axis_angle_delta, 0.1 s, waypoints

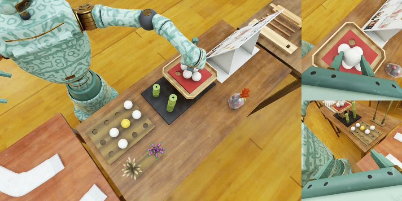R 311 -181 329, 20 71 -68, 97 -25 2, 110. L 471 631 198, -32 34 -88, 71 71 1, 49. Base. Camera 847 219 945, -35 16 -92, 43 90 0

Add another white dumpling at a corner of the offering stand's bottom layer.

right position: 0.0 0.0 0.0
left position: -3.2 2.6 -1.0; rotation: 0.03 0.33 -0.94 0.1; gripper: 4.6
base: 0.0 0.0 -0.1
